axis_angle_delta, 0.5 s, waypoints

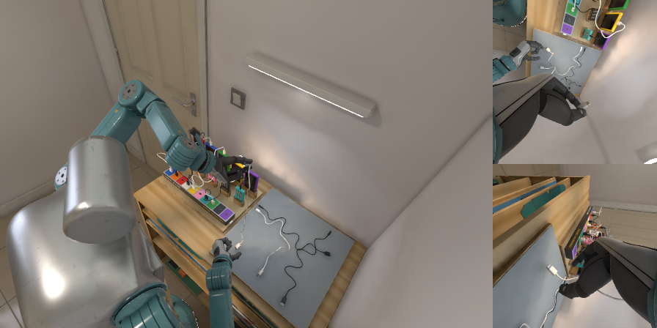R 410 -89 900, 78 0 -63, 0 100 -1, 30, tips 16 14 125, 16 73 125, 7 43 74. L 483 -38 1275, 95 -32 0, 2 7 100, 0, tips 19 -36 124, 17 -57 125, 6 -45 63. Base. Camera 86 -428 1843, 49 50 -71, 77 -63 9

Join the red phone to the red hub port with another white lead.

right position: 0.5 0.1 -0.9; rotation: 0.04 0.99 0.10 11.9; gripper: 3.3; thumb: -0.1 0.0 0.0; index: 0.0 0.5 0.0; middle: 0.0 0.0 0.1
left position: 0.0 0.0 -0.6; thumb: 0.2 -2.4 -1.0; index: 0.3 2.2 -1.1; middle: 0.0 0.1 0.1
base: 0.0 0.0 0.0
